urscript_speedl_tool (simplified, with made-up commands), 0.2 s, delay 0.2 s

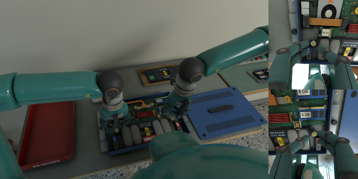R 165 530 331, -1 100 0, 97 1 25, 19, tips 0 -19 145, 12 17 147, -12 17 147. L -57 527 274, -1 100 0, 97 1 24, 20, tips 0 19 146, 12 -18 146, -12 -18 146. Base. Camera 592, 1 76 65, 100 -2 0

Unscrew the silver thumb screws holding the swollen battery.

right: speedl(in_tool([0.004, 0.005, 0.006, 0.00, 0.02, 2.09]), a=5)
right: rq_move(216)
right: set_thumb([0.000, 0.000, 0.000])
right: set_index([0.000, 0.000, 0.000])
right: set_middle([0.000, 0.000, 0.000])
left: speedl(in_tool([0.009, 0.006, 0.005, 0.00, 0.02, 2.05]), a=5)
left: rq_move(213)
left: set_thumb([0.000, 0.000, 0.000])
left: set_index([0.000, 0.000, 0.000])
left: set_middle([0.000, 0.000, 0.000])
set_base([0.000, 0.000, 0.00])
